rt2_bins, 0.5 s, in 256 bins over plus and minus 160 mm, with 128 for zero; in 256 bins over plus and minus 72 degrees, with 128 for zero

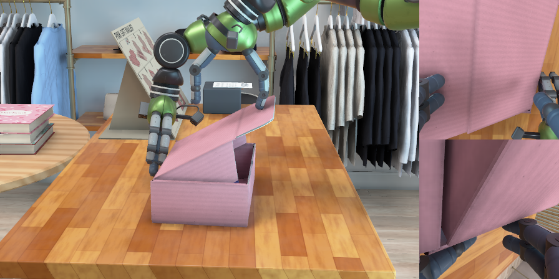R 529 -34 50, 3 74 -67, -21 66 72, 28, tips 0 -23 145, 12 22 147, -12 22 147. L 388 5 188, 4 -1 -100, 100 -6 4, 99, tips 0 59 146, 12 -57 147, -12 -58 146. Base. Camera 370 1125 422, 4 -96 -27, -100 -5 0

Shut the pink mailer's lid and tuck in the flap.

0 128 128 128 128 128 128 199 128 128 128 128 128 128 128 128 128 112 129 70 128 133 128 52 128 128 128 128 127 128 128 128 128 128 128 128
